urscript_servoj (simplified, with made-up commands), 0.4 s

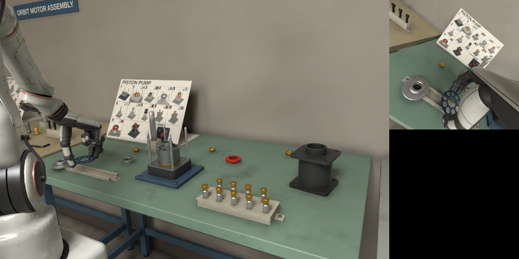R joints -44 -2 132 -63 38 77, 460 281 57, 1 0 -100, 100 -1 1, 70, tips 21 19 176, 34 110 178, 9 111 178, -14 58 84, -30 58 76. Torso joints 406. Base. Camera -209 -585 432, 82 49 -28, 50 -86 -5
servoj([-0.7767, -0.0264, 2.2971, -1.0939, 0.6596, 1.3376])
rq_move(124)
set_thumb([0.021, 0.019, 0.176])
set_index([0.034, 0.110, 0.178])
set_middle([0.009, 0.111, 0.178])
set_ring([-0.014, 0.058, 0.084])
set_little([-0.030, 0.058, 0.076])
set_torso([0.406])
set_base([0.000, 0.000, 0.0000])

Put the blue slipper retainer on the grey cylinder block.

servoj([-0.6343, -0.1753, 2.2699, -0.9118, 0.7519, 1.0014])
rq_move(152)
set_thumb([0.022, 0.028, 0.176])
set_index([0.033, 0.103, 0.178])
set_middle([0.009, 0.108, 0.177])
set_ring([-0.015, 0.059, 0.080])
set_little([-0.030, 0.058, 0.074])
